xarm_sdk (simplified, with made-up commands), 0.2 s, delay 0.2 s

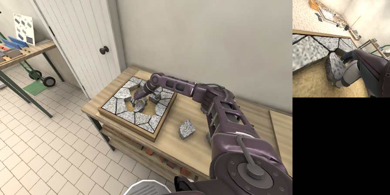R 524 -154 71, -2 1 -100, 34 94 0, 54, tips 12 6 105, 20 74 105, 5 71 106, -8 34 48, -18 34 43. Base. Head -22 48. Camera 125 -32 595, 62 -25 -74, -38 -93 0
arm.set_servo_cartesian([524.5, -154.3, 70.8, 179.8, -1.3, 160.2])
arm.set_gripper_position(570)
arm.move_thumb(12.1, 5.6, 104.6)
arm.move_index(20.3, 73.7, 105.2)
arm.move_middle(5.5, 70.8, 105.6)
arm.move_ring(-8.3, 34.1, 48.0)
arm.move_little(-18.1, 33.8, 43.4)
base.move(0.0, 0.0, 0.0)
head.move(-22.2, 47.8)

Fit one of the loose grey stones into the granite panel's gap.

arm.set_servo_cartesian([524.0, -154.2, 76.6, 179.8, -1.4, 160.2])
arm.set_gripper_position(815)
arm.move_thumb(12.0, -6.4, 104.1)
arm.move_index(19.3, 84.3, 105.3)
arm.move_middle(5.6, 84.0, 105.5)
arm.move_ring(-8.0, 34.4, 52.4)
arm.move_little(-17.9, 33.6, 46.1)
